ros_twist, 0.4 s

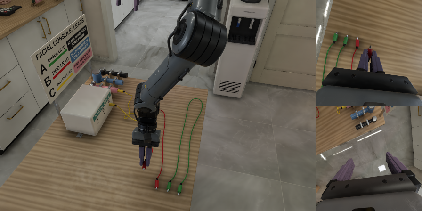R 565 13 386, 8 12 -99, 99 14 10, 94. L 59 564 86, -20 41 -89, 90 43 0, 12. Base. Camera -256 948 816, 41 -61 -67, -83 -56 0

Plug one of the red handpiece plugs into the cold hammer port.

right_twist: {linear: {x: 0.000, y: 0.000, z: 0.000}, angular: {x: 0.00, y: 0.00, z: 0.00}}
right_gripper: {position: 0.094}
left_twist: {linear: {x: 0.104, y: -0.124, z: 0.022}, angular: {x: 0.01, y: 0.01, z: -0.67}}
left_gripper: {position: 0.000}
cmd_vel: {linear: {x: 0.000, y: 0.000}, angular: {z: 0.000}}
